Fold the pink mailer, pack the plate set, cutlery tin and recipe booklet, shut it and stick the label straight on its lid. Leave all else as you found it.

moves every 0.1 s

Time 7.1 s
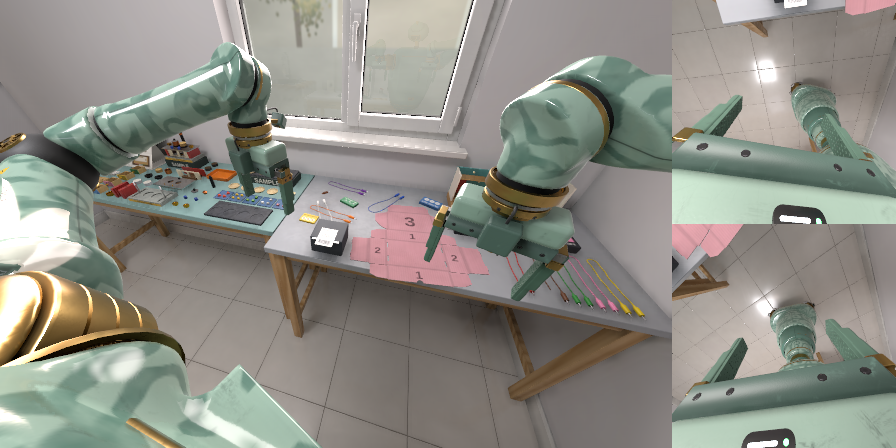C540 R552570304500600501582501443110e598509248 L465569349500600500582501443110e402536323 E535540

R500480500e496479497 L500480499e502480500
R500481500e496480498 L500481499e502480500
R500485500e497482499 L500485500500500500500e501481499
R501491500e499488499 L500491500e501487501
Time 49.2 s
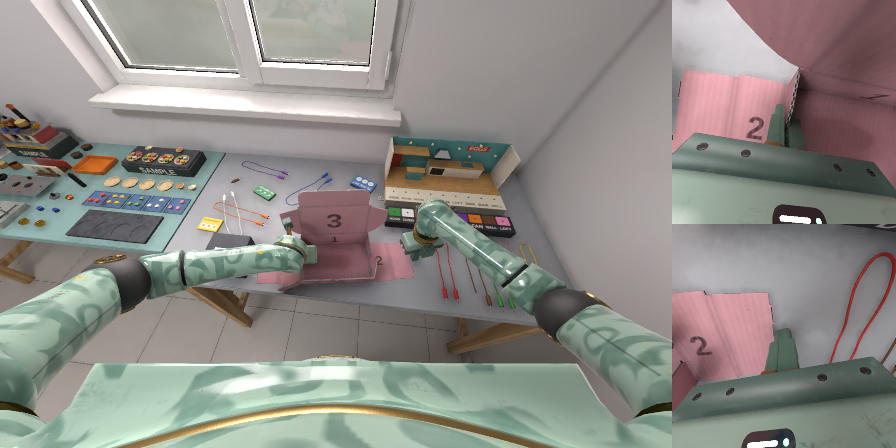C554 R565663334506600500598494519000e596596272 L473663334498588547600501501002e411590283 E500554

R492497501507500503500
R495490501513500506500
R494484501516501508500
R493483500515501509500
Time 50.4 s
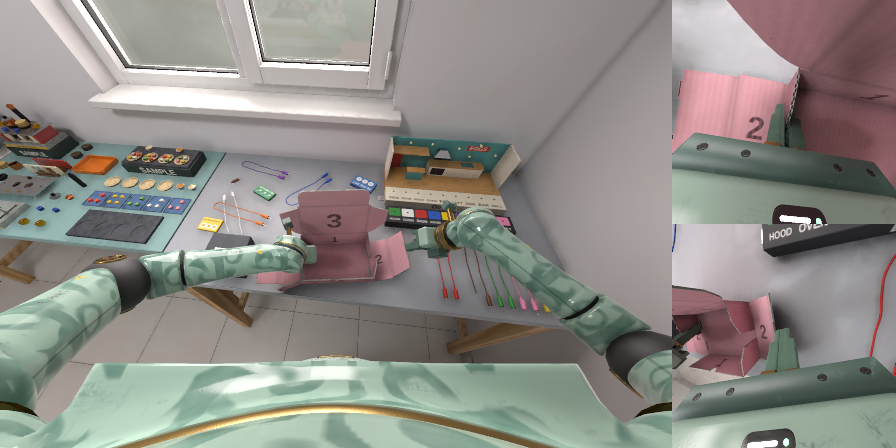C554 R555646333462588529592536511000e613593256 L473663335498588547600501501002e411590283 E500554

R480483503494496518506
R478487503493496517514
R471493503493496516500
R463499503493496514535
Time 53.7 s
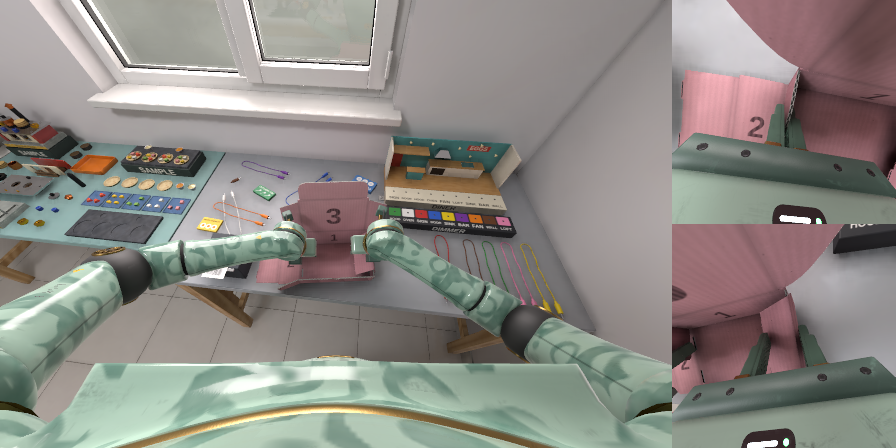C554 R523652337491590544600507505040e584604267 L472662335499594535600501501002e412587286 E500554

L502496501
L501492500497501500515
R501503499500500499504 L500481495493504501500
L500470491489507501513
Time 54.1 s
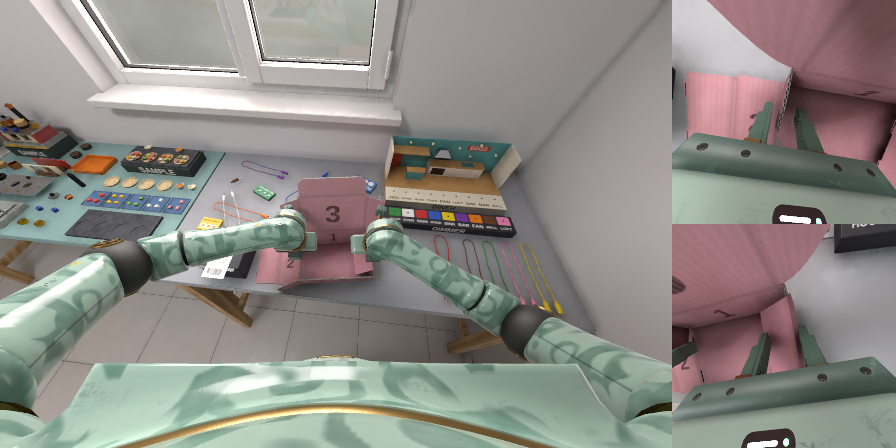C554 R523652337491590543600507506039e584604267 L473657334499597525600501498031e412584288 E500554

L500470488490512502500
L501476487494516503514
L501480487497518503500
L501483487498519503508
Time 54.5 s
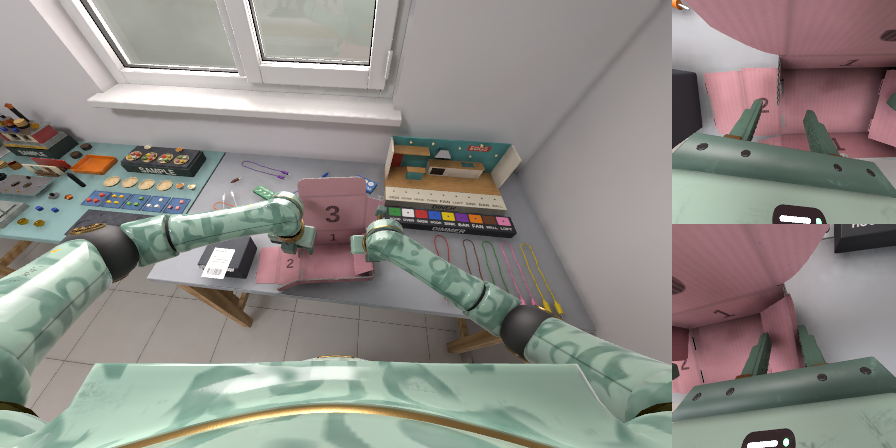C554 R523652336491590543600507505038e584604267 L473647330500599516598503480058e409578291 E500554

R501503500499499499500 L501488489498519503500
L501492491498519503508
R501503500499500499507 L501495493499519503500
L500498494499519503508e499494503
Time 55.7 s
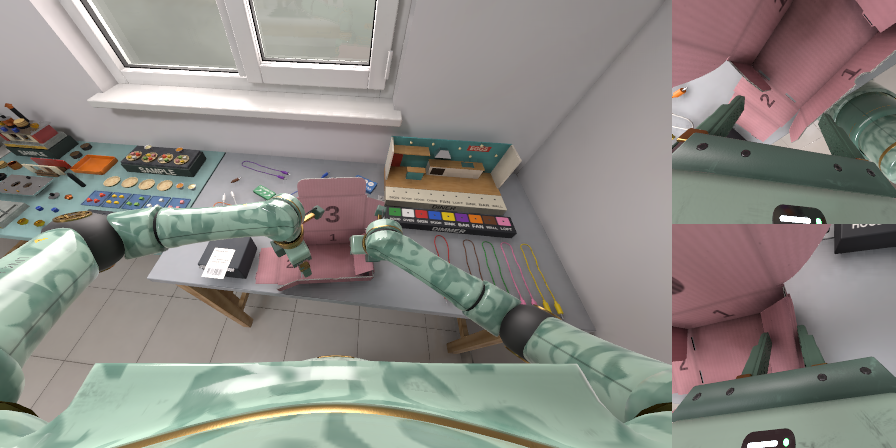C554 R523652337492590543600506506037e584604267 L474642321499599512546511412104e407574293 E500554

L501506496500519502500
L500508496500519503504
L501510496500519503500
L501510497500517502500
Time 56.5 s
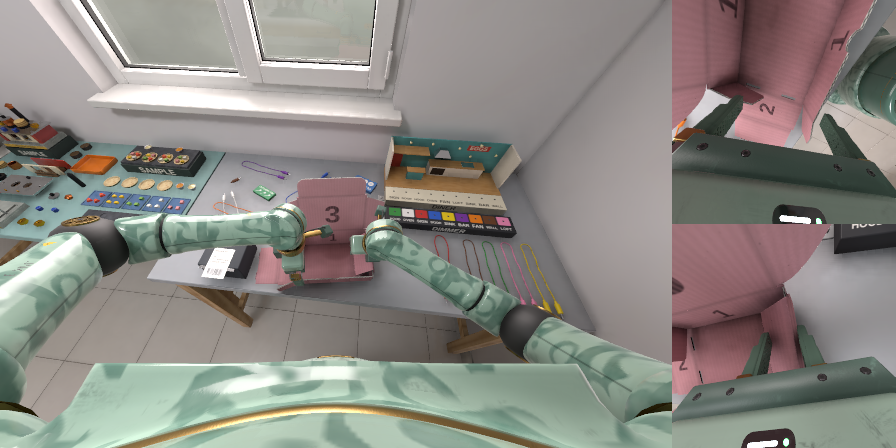C554 R523652337492590543600506506037e584604267 L475647319500599512510512401108e408576292 E500554

hold
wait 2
L500499499
hold
L500499499
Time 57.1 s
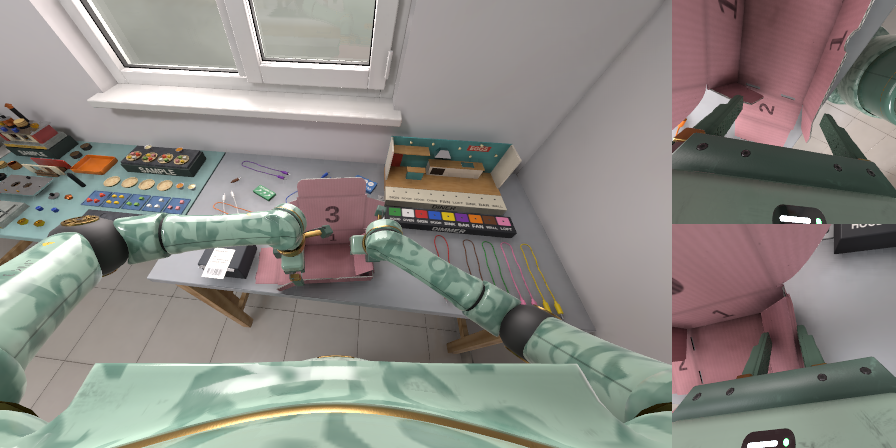C554 R523652337492590543600506506036e584604267 L475647319500599512510512401108e408576292 E500554

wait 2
L500501500
L499506501500499500500
L498510501
L498511501501499500500
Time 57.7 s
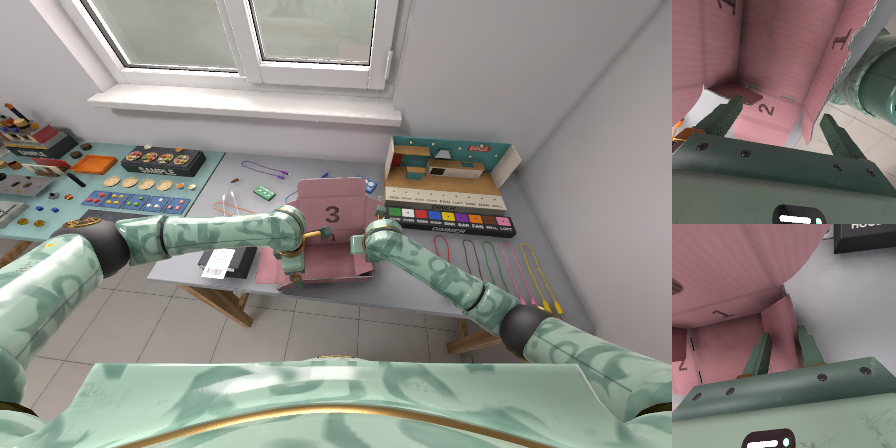C554 R523652336492590543600506506036e584604267 L474649319499599512511512401108e408576291 E500554

L498509502501499500495
L498507502
L499504502500500500490
L499504502
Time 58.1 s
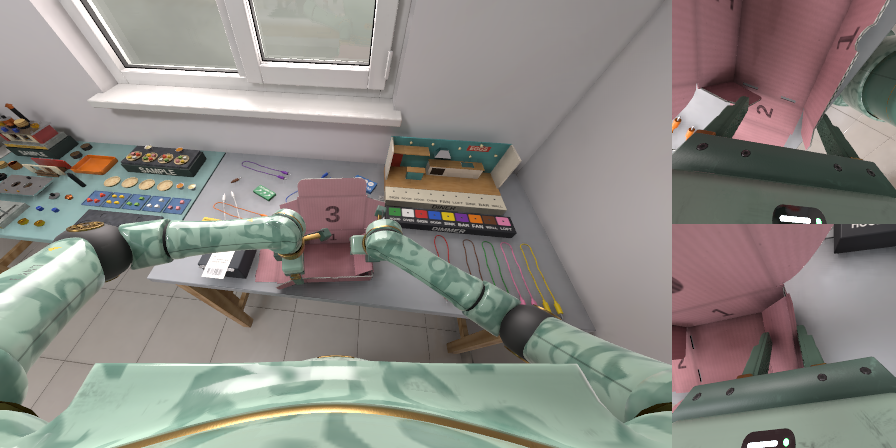C554 R523652337492590543600506506036e584604267 L474652320499599513511513401093e408578291 E500554

R501502500499500500490 L500503502
hold
R500502500499499500503
hold
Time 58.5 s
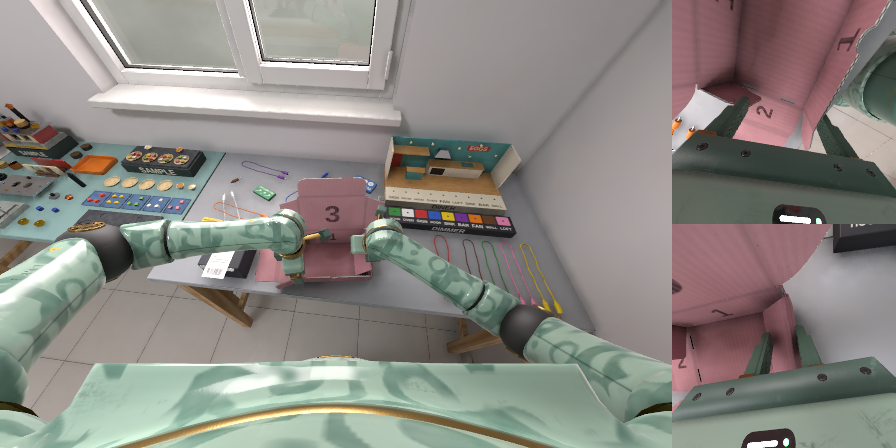C554 R523652337492590543600507505033e584604268 L474652320499599513511513402093e408578291 E500554

R501502500
hold
R500500500500500500500 L500500500500500500500
hold
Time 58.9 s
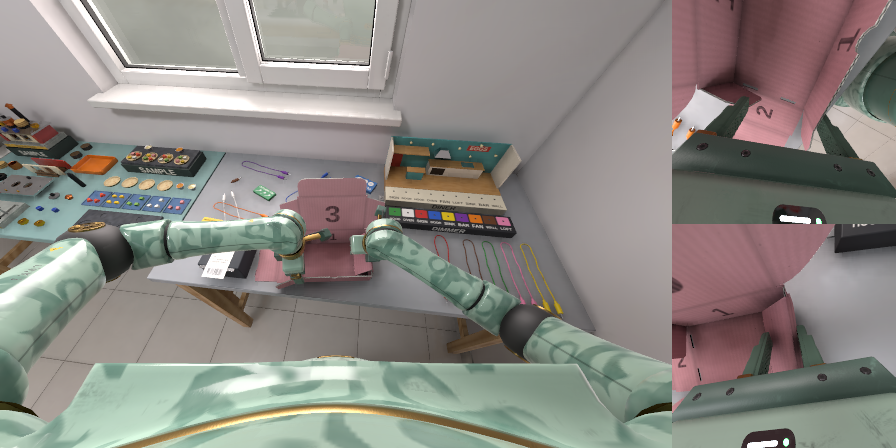C554 R523652337491590543600507506036e584604267 L474652320499599514511514402093e408578291 E500554

hold
hold
hold
L499500501498501500507
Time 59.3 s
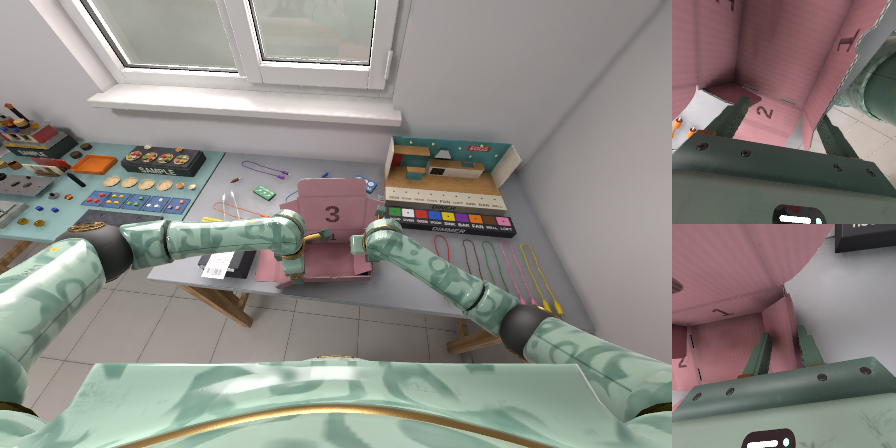C554 R523652336491590543600507506036e584604267 L474652320499599514511514402094e408578291 E500554

L498499503498502499500
L498500503498502499500
L498502502
L499504501
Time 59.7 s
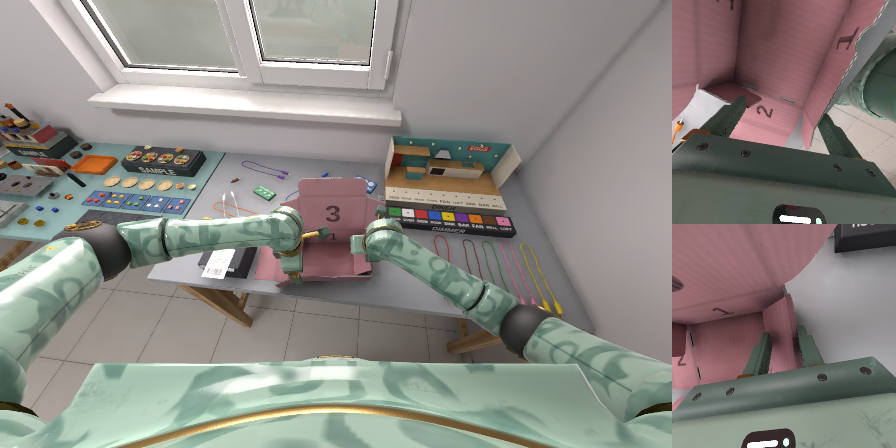C554 R523652337491590543600507506036e584604267 L473651321500599512509512401100e408577291 E500554

L499505500
hold
hold
hold
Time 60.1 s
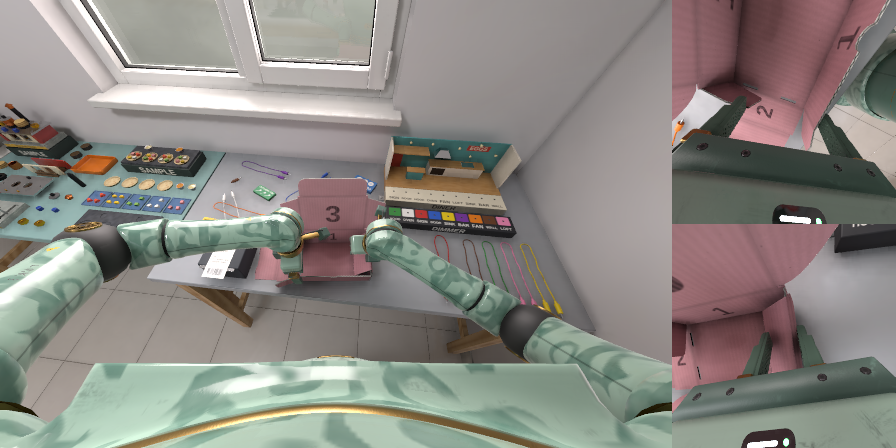C554 R523652337491590543600507506036e584604267 L473652321500599513509513401100e408578291 E500554

R500498501498499505500
R499495500497498511503
R498493500497498514500
R498493500497498514507
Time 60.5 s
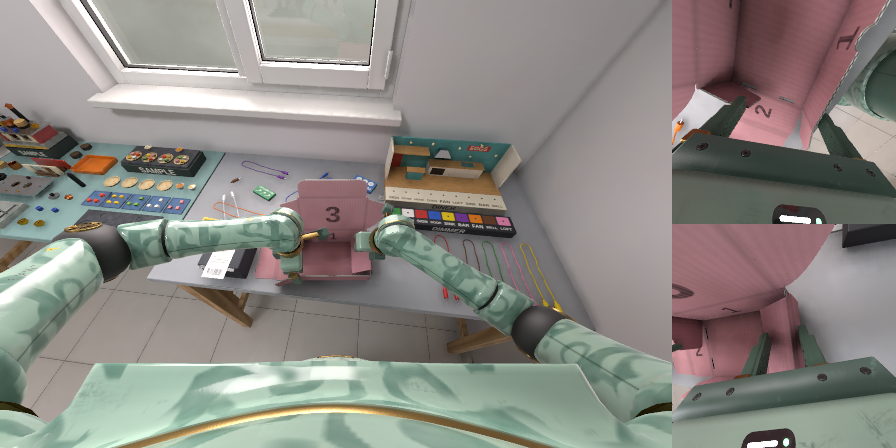C554 R523650336477589539597522508046e588603267 L473652321500599513509513401100e408578291 E500554

R498493500497498514500 L500503500
R498494501497499513500 L500504500498500500495
R498496500498499508500 L500504500
R499498500 L501504500499500500491
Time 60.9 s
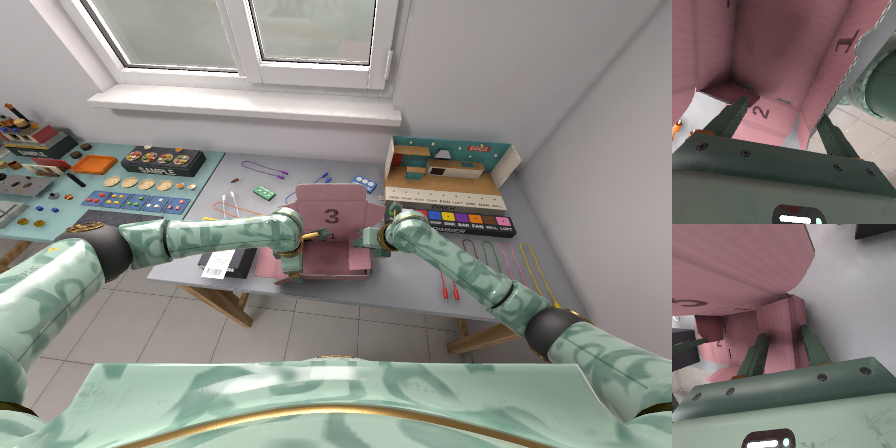C554 R522648336463586536593536508046e593601265 L473653321500599512509512401089e408578291 E500554

L500504500
L500504500499500500495
L499504500
L499504500
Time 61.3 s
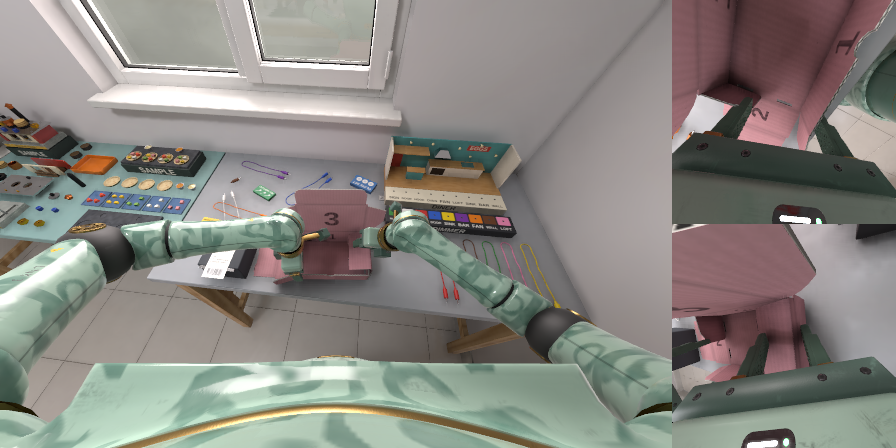C554 R522648337463586536593536509046e593601265 L473654321500599512509512401084e408578291 E500554

hold
hold
L500502500499500500495
hold
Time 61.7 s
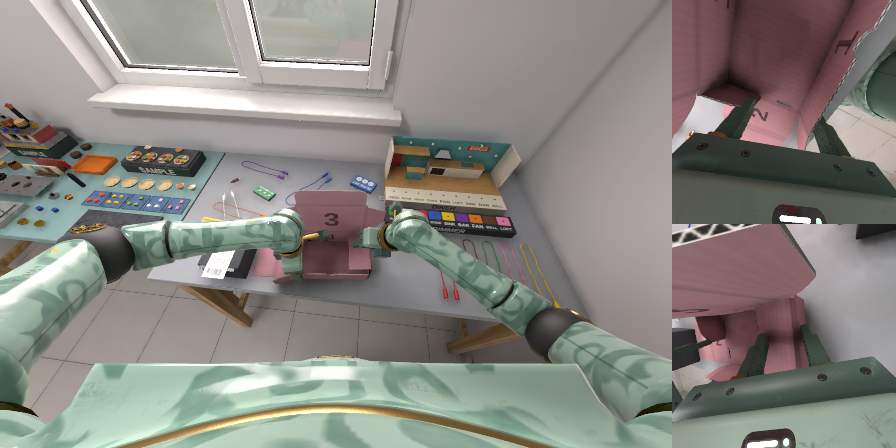C554 R522648337463586536593536509046e593601265 L473654322499599512509512401079e409578290 E500554

hold
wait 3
R500499499
L500501499
hold
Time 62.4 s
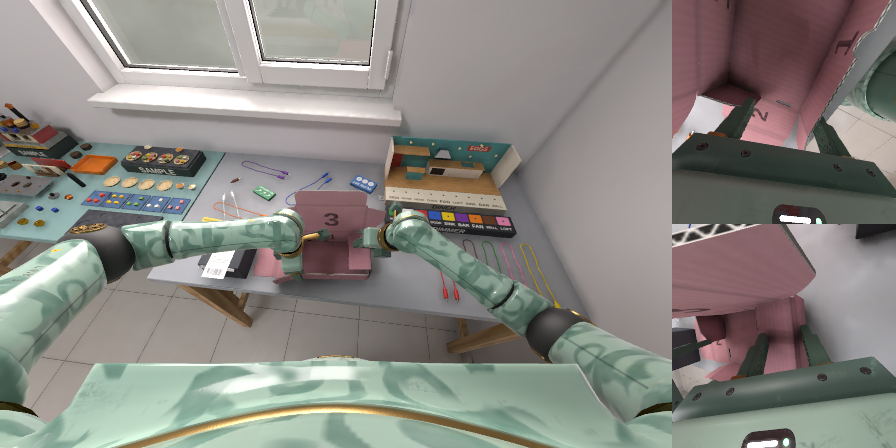C554 R522648336463586536593536508046e593601265 L473654322499599512509512401079e409578290 E500554

hold
L500501500499500499497
L500500501499500499496
L499499502
L500499502
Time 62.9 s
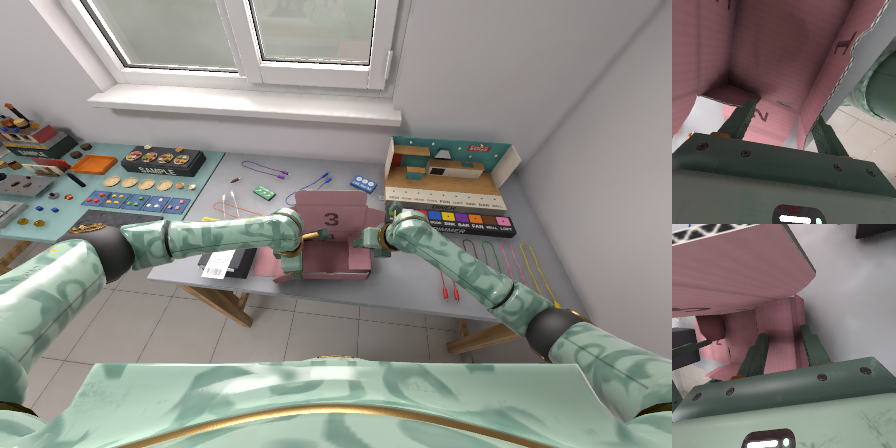C554 R522648336463586536593536508046e593601265 L473654322500599512509512401075e408578290 E500554

L500499501
hold
hold
hold
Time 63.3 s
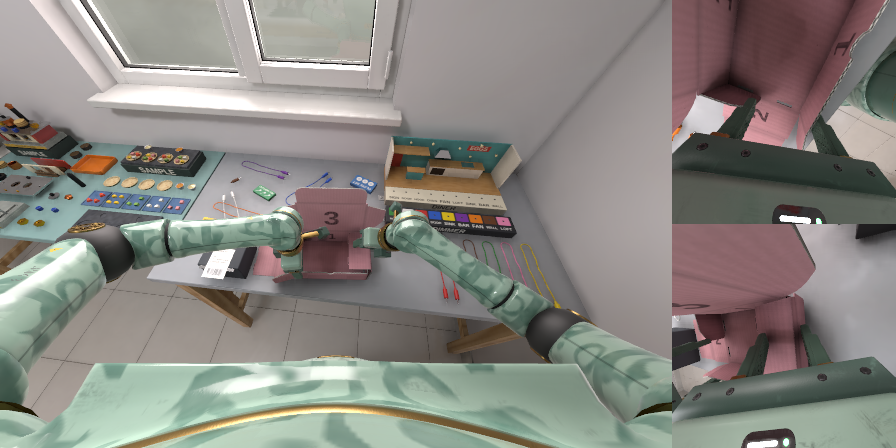C554 R522648336463586536593536509046e593601265 L473654322500599512509512401075e408578291 E500554

R500503499498502494500
R500507498497504488496
R499509499497505485500
R499511500498504484495
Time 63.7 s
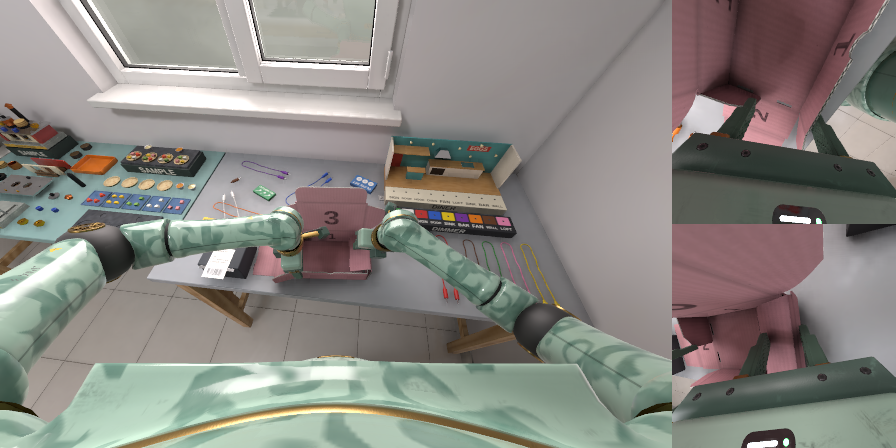C554 R522650336474590535596526504042e588602268 L473653322500599512509512401075e408578291 E500554

R499515502502504485496
R500519504507504486500
R504519506510503487500
R507515506512502489495
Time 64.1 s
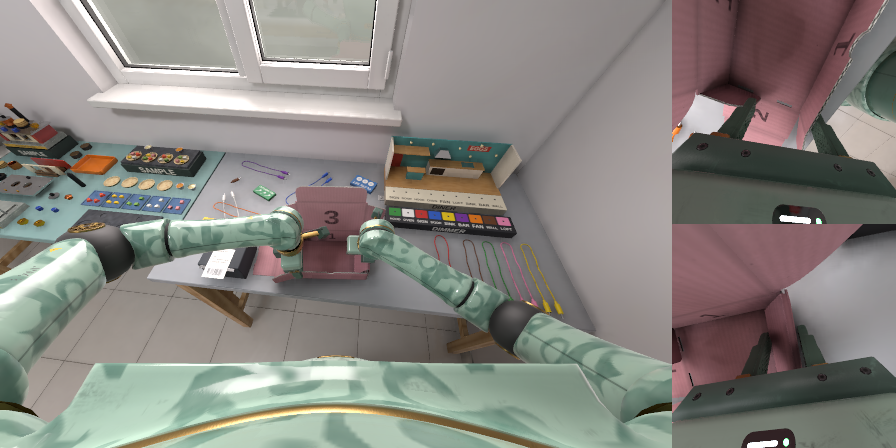C554 R522657338498591542600503498038e580604269 L473653322500599512509512401075e409578291 E500554

R509507505514502491500
R511498504515502493485
R509494504516501495500
R505495502515500496491e507501494
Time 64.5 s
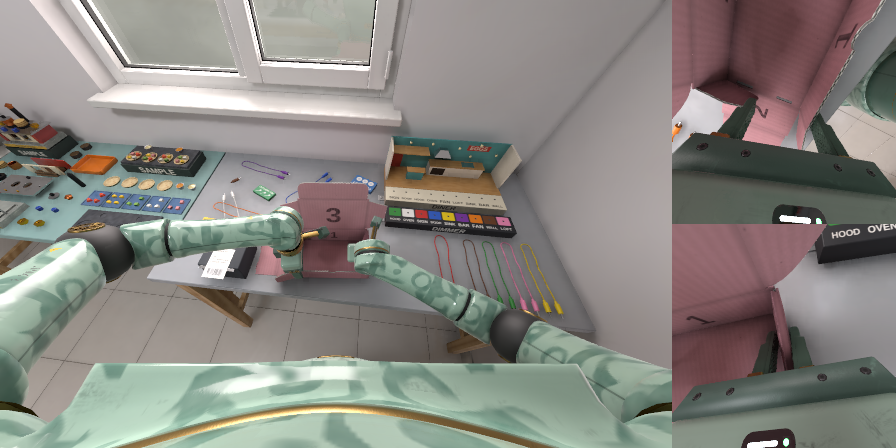C554 R526658339508580560600493496019e580606265 L473653322500599512509512401075e408578291 E500554

R502500501510500498500
R501506501
R501510500
R501513499500501499497
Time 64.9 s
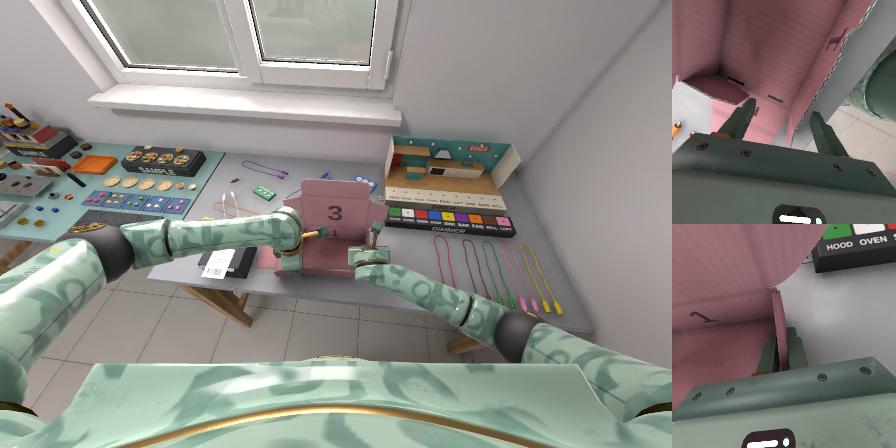C554 R526658340508575566600493495012e581606265 L473654322500599511509511401075e408578291 E500554

hold
R500511498501500498496
R500511498501499498508
hold
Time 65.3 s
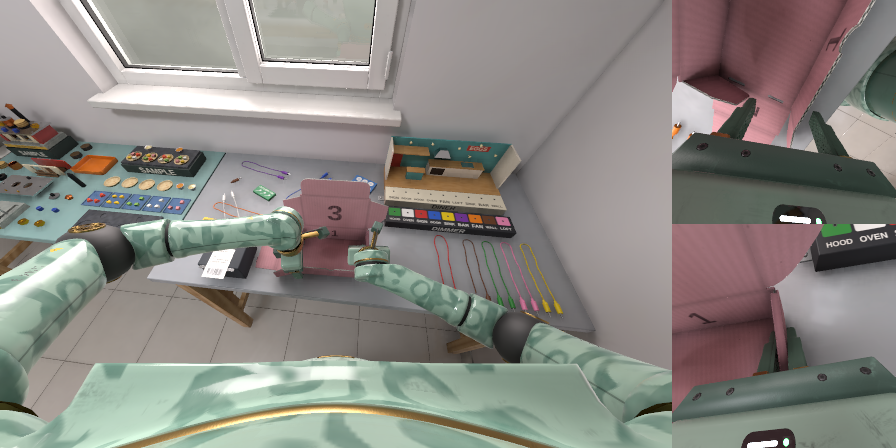C554 R526659340508575566600494494011e581606265 L473654322500599511509511401075e408578291 E500554

hold
hold
hold
L499495505500502500500
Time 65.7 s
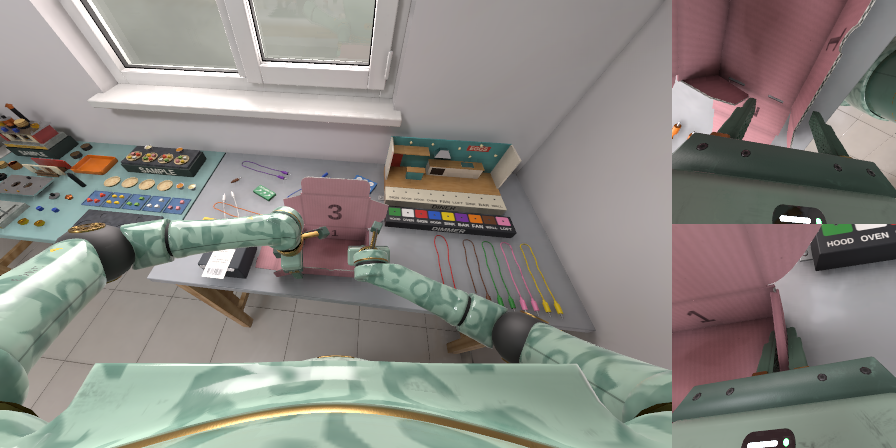C554 R526659340509575565600493495012e581606265 L473654322500599511509511401075e408578291 E500554

L498491510500503500509
L498491515500503499500
L500496515500501499521
L500501510500500500500
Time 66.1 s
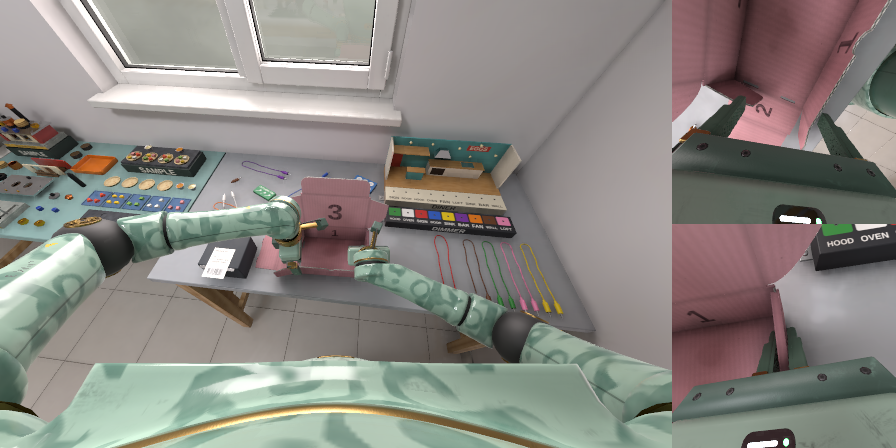C554 R527659340509575565600493495012e581606265 L472651328501599511506511401101e409576292 E500554

L501504504
L500504501
L500504501500500500495
hold
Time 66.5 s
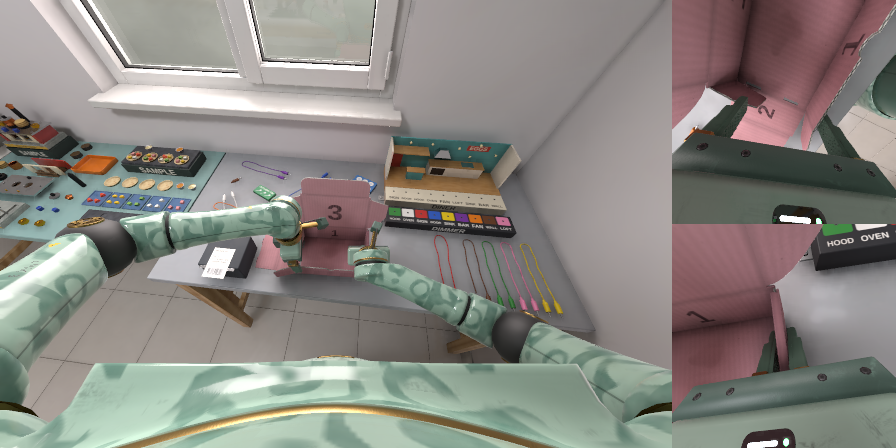C554 R526659341509575565600493495012e581606265 L472652329501599512506512401096e409577293 E500554

L500504501499500500495
L500505501
L499504502
L499504502499500500495
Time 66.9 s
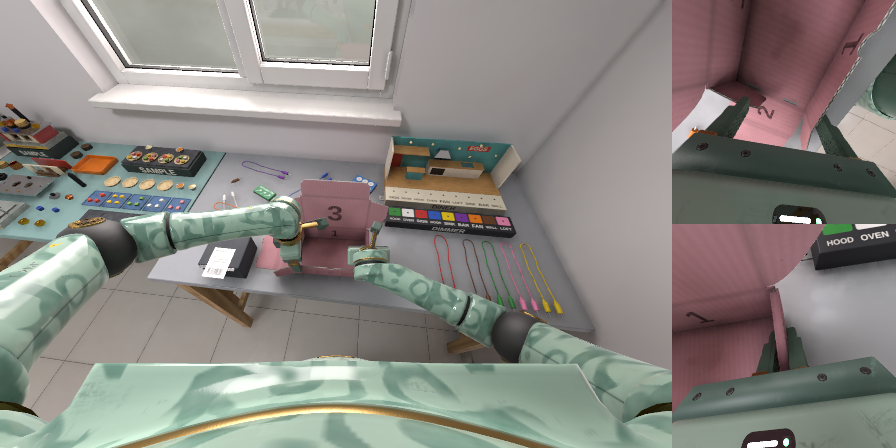C554 R527659341509575565600493494012e581606265 L472652329501599512506512401088e409577293 E500554

hold
hold
hold
R501511498502499499510
R502513498502499499504
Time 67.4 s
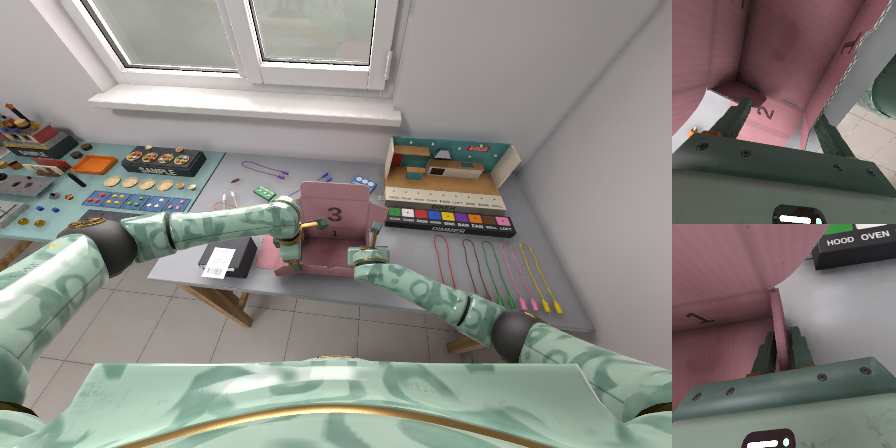C554 R526660341509575565600493495020e581606265 L472652329502599512506512401086e409577293 E500554

hold
hold
R502512499
hold
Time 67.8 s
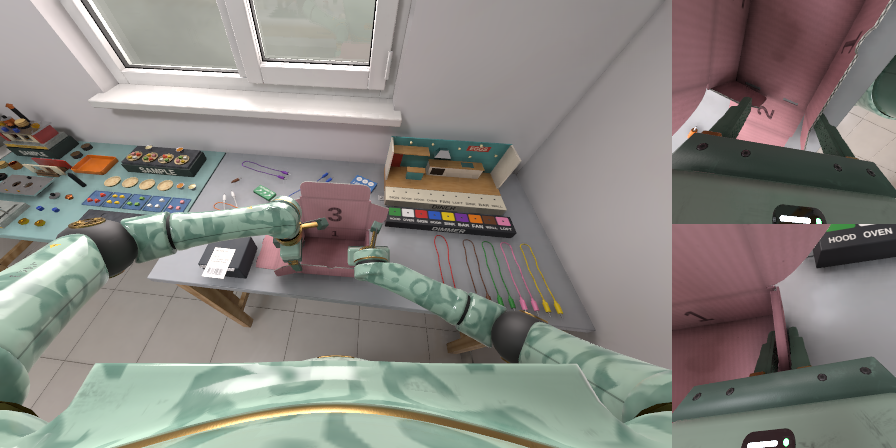C554 R526660340509576564600493495016e581606266 L472652329501599512506512401086e410577293 E500554

hold
hold
R502512499
R502513499
hold
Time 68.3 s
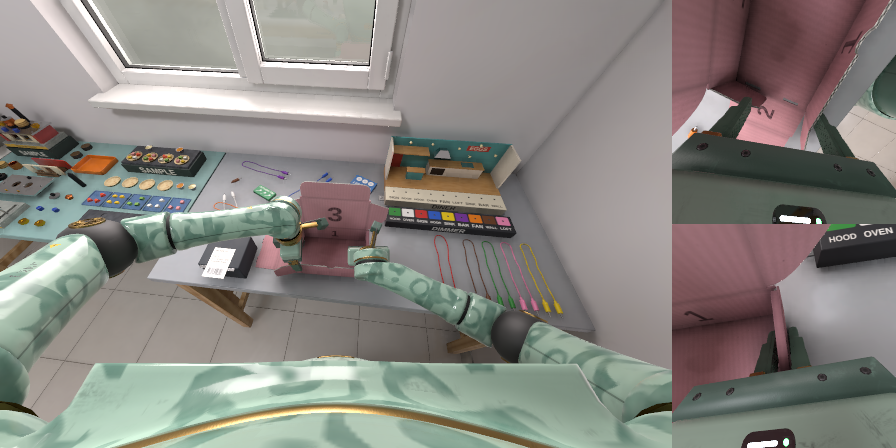C554 R526660340509577564600493495016e581606266 L472652329501599512506512401086e410577293 E500554

hold
hold
R504512499504500496500
R505512499504500493500
hold
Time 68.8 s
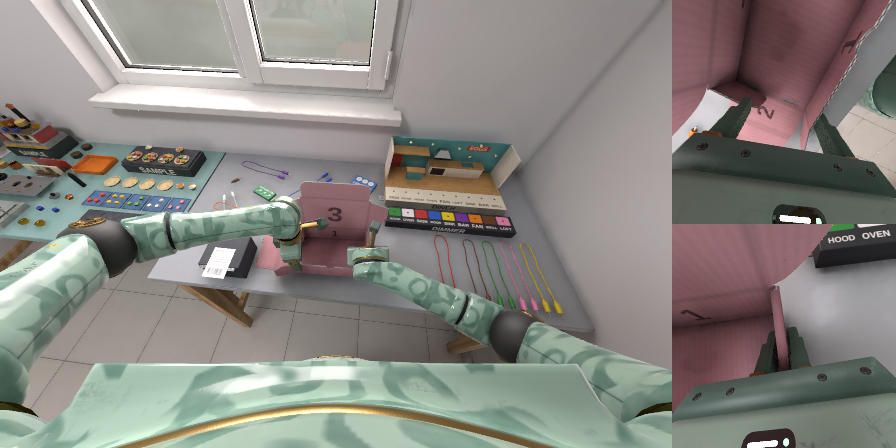C554 R527660340512577563599489495016e580606266 L472652329501599512506512401086e410577293 E500554

hold
hold
R503511499504500496503
R504511499504500494506
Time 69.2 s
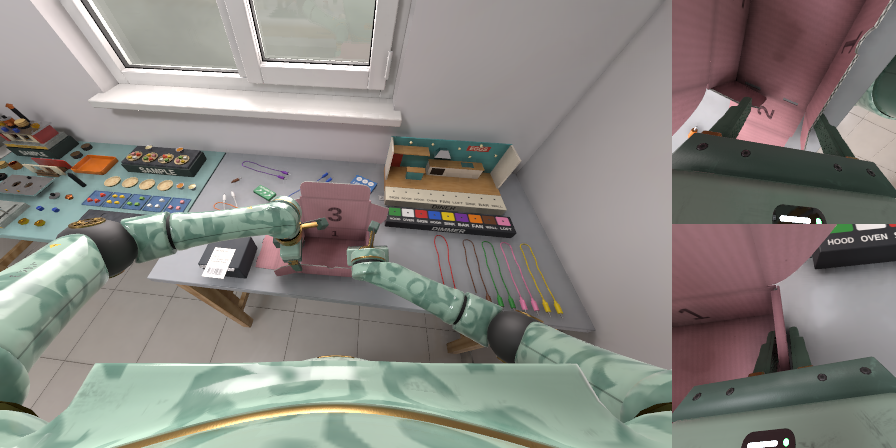C554 R527660340513576563599487496019e579607266 L472652329501599512506512401086e410577293 E500554

R504511499504500494500
R504511499504500494500
hold
R503511499
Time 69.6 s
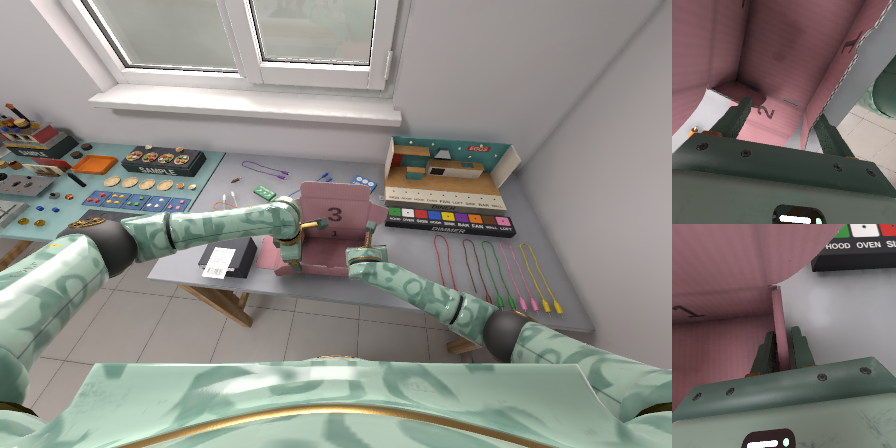C554 R528660340517576563598482496022e578607266 L472652329501599512506512401086e410577293 E500554

hold
hold
R503512499
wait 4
R502508499504501500497
R501503499504501502496
R500499500505501503500
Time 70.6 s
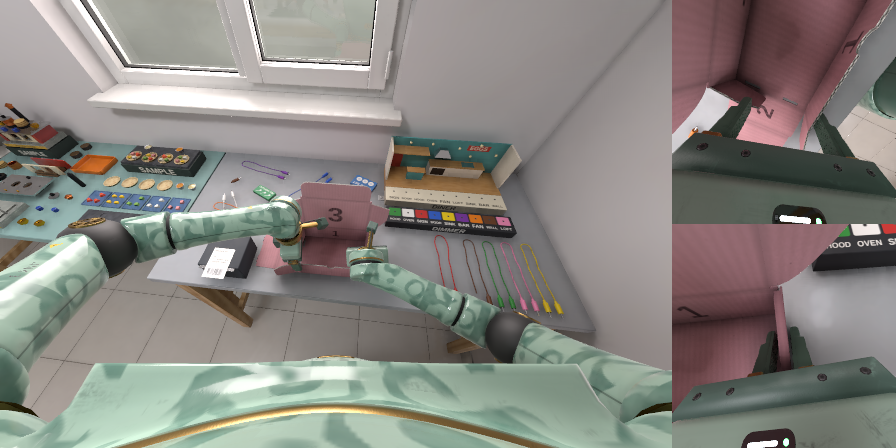C554 R528660340515576564599484496019e578607265 L472652329501599512506512401086e410577292 E500554

R500496501504501503500
R499496500503500503500e505498501
R500498500
hold
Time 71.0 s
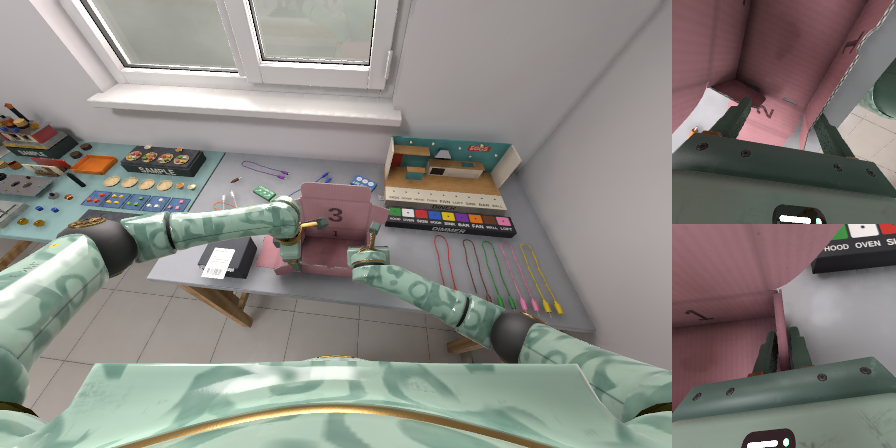C554 R527658340512574566599488495018e580606265 L472652329501599512506512401086e409577292 E500554

hold
R499502500
R498504500500500500492
R497506500
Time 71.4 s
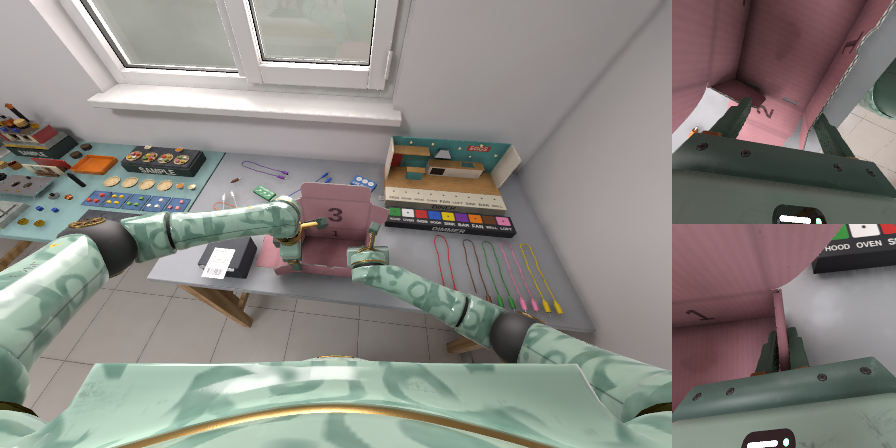C554 R527659340512574566599488495013e580606265 L472652329501599512506512401087e409577292 E500554

R498507500500500499496
R498510500
R498512500500500499496
R498513500
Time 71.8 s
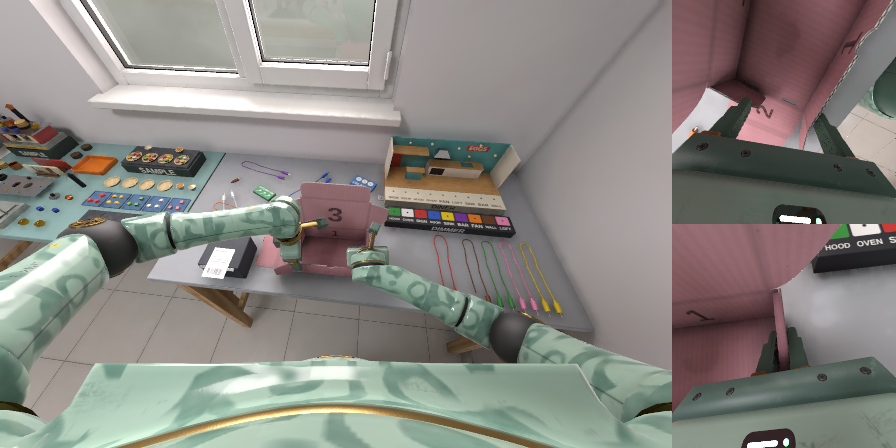C554 R527659341511574566599489495013e580607265 L472652330501599512506512401087e409577293 E500554

hold
hold
hold
R500513500500500498510
R501515500
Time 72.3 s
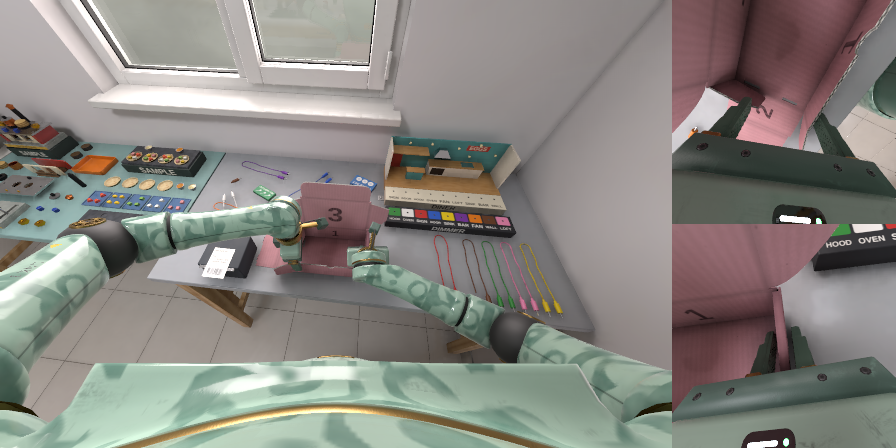C554 R527659340511575566599490495022e580607265 L472652329501599512506512401087e409577293 E500554

hold
hold
hold
R501512502504501498492
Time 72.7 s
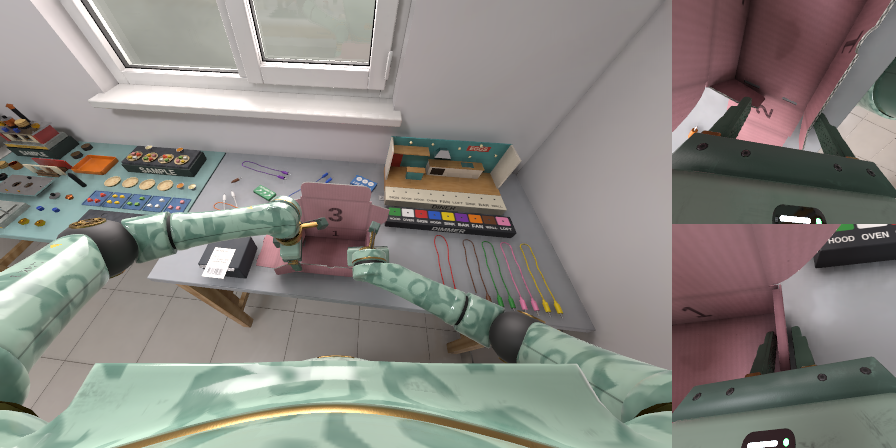C554 R527660340511576564599489496023e580606266 L472652329501599512506512401087e410577293 E500554

hold
hold
hold
R503511502505501495500
R504510502505501492505
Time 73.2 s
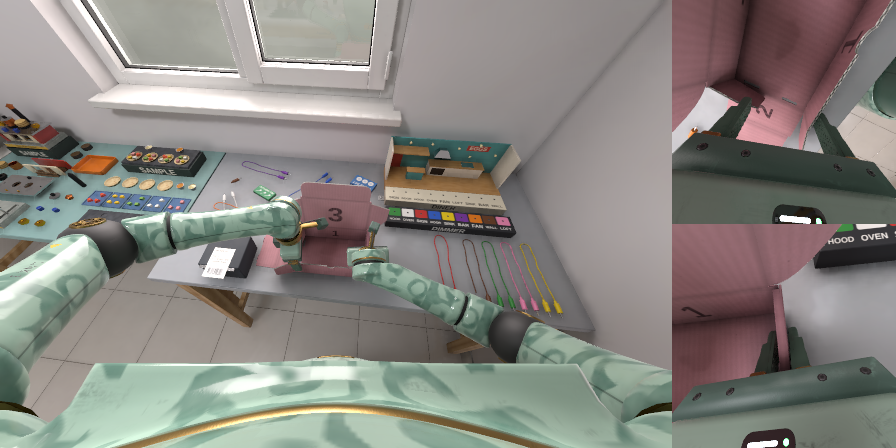C554 R527660340512576564599487496015e579607266 L472652329501599512506512401087e410577293 E500554

R504510502506500491500
R505509503506501490513
R505509502506501490500
R504509502506501491500
